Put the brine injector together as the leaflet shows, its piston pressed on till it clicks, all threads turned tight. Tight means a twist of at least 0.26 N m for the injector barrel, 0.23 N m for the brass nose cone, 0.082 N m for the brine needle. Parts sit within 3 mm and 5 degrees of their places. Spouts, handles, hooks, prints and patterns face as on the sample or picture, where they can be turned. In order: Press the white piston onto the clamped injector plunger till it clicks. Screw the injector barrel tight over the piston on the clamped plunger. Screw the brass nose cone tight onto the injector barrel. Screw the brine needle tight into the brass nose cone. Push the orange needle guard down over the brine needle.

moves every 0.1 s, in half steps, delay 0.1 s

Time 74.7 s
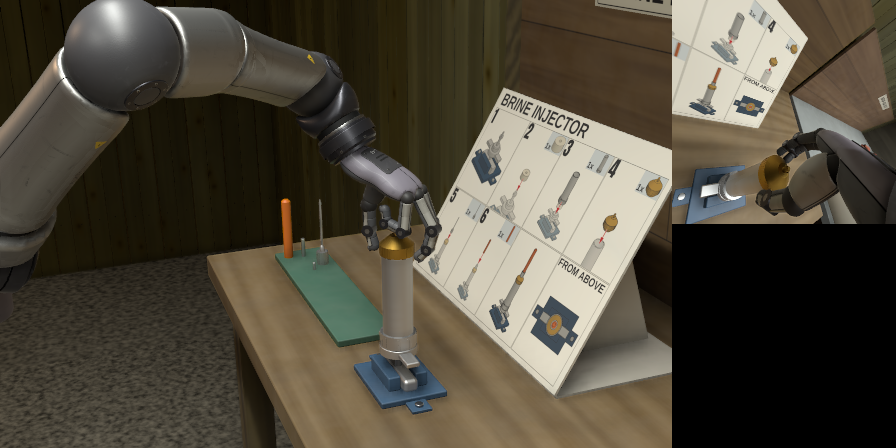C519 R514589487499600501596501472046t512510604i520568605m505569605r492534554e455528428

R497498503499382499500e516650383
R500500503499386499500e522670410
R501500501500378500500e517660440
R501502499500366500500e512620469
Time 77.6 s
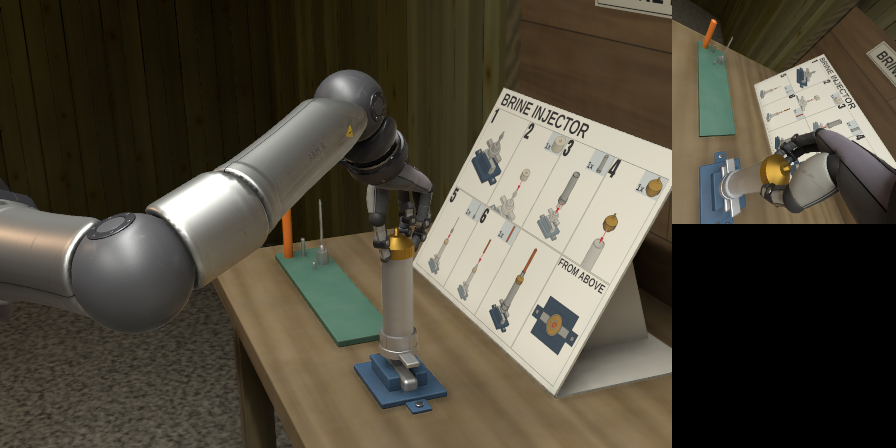C519 R514589487498600499583502555031t512518604i521562605m505561605r492535548e460562410

R499498501500640497500
R500498500500640497500m500485495r500501499
R499498501500638497500
R500498500500638497500
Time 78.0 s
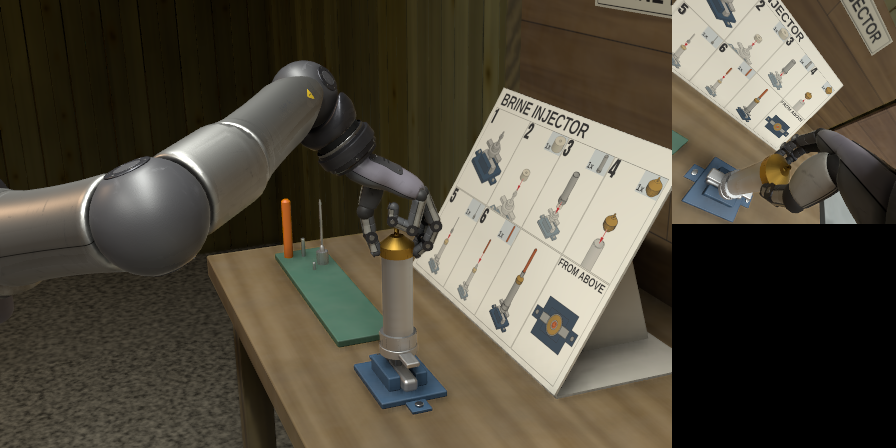C519 R514589487499600500597501474031t513517604i521561605m505561605r492535547e464547422

R500498500500630497500
R499498501500610500500e514446597
R499498501500588500500e503452582
R499498501500568500500e495458568
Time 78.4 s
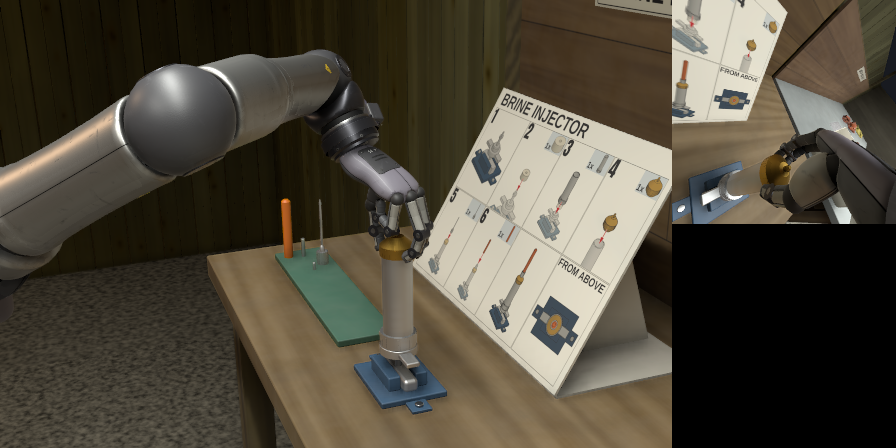C519 R514589488499600500562500422031t511517604i521561605m505561605r492536547e467536439

R497498500499554499500e493466556
R497498500500548500500t508530489e493474548
R497498500500542500500
R497498500500532500500t511530489m499484494e496486531
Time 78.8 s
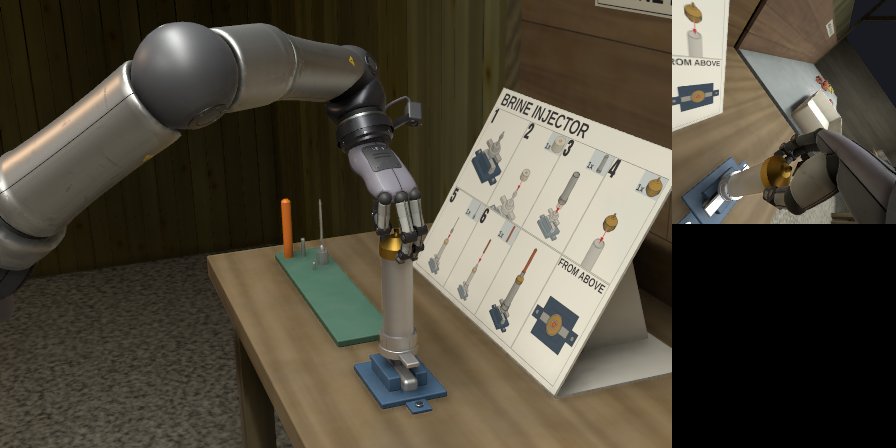C519 R514589488500600500533500405030t508517604i521560605m505561605r492536547e466531449

R497498500501522499500
R497498500500500500500e500500500
Rt513530490
hold
